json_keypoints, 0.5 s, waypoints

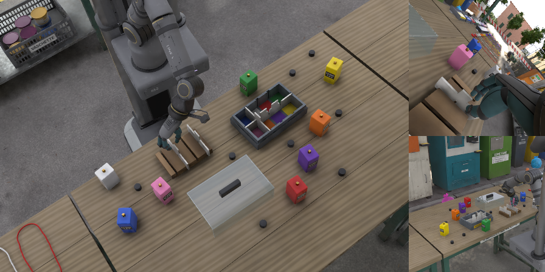R 474 -92 76, 0 0 -100, 14 -99 0, 19, tips 12 24 104, 20 55 105, 6 55 105. Base. Camera 1204 -217 1285, -50 16 -85, 46 88 -10
{"arm": {"points": [473.9, -91.8, 196.1, 471.0, -72.9, 76.1, 476.6, -111.4, 76.2], "thumb": [12.4, 23.7, 104.4], "index": [19.9, 55.2, 105.5], "middle": [5.7, 55.1, 105.2]}, "base": [0.0, 0.0, 0.000]}

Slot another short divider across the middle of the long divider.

{"arm": {"points": [471.3, -92.6, 170.6, 468.7, -74.1, 50.6, 473.9, -111.9, 50.7], "thumb": [12.4, 23.5, 104.4], "index": [19.9, 55.6, 105.4], "middle": [5.6, 54.5, 105.1]}}
